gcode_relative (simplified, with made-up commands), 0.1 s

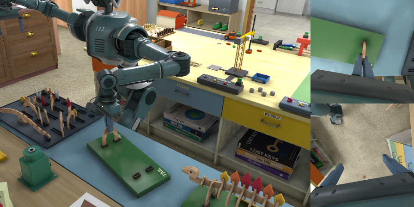R 367 -481 279, -1 0 -100, 100 2 -1, 110. L 354 456 100, 0 1 -100, -5 -100 -1, 5. Base. Camera 875 1272 745, -60 -64 -49, -74 67 3

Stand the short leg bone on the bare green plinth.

T2 G91 G1 X0.0 Y0.0 Z1.5 A0.0 B0.0 C0.0 S0.0
